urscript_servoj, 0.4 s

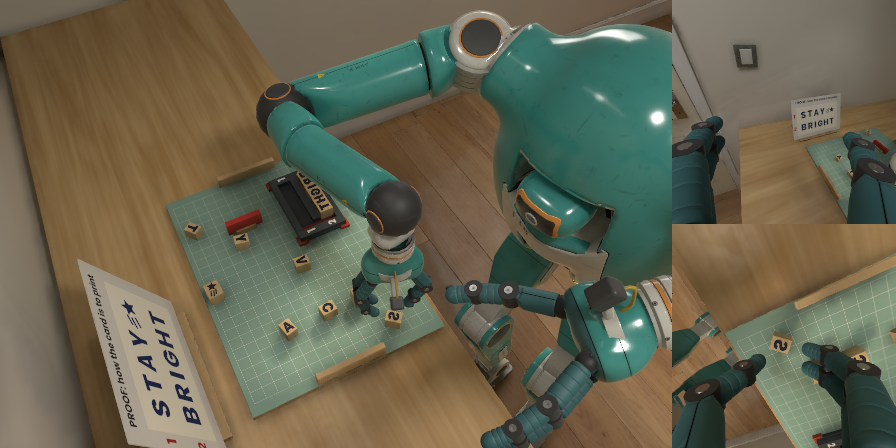R joints 90 52 -57 122 86 -100 124, 397 -96 67, -1 0 -100, 81 -59 -1, 39, tips 0 -29 146, 12 27 147, -12 27 147. L joints 79 76 -14 130 -109 66 -50, 519 136 383, 77 -54 -35, -58 -82 0, 126, tips 0 75 145, 12 -74 147, -12 -74 147. Torso joints 419. Base. Camera 760 251 904, -38 -49 -78, -75 66 -5
servoj([1.5637, 0.9024, -1.0014, 2.1217, 1.5006, -1.7466, 2.1606]) # right
rq_move(176) # right
set_thumb([0.000, -0.029, 0.146]) # right
set_index([0.012, 0.027, 0.147]) # right
set_middle([-0.012, 0.027, 0.147]) # right
servoj([1.3720, 1.3227, -0.2373, 2.2654, -1.9047, 1.1492, -0.8758]) # left
rq_move(0) # left
set_thumb([0.000, 0.075, 0.145]) # left
set_index([0.012, -0.074, 0.147]) # left
set_middle([-0.012, -0.074, 0.147]) # left
set_torso([0.419])
set_base([0.000, 0.000, 0.0000])

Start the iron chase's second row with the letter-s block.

servoj([1.5631, 0.8620, -1.0201, 2.0934, 1.4687, -1.7405, 2.2059]) # right
rq_move(177) # right
set_middle([-0.012, 0.026, 0.147]) # right
servoj([1.3686, 1.3229, -0.2360, 2.2650, -1.9039, 1.1467, -0.8777]) # left
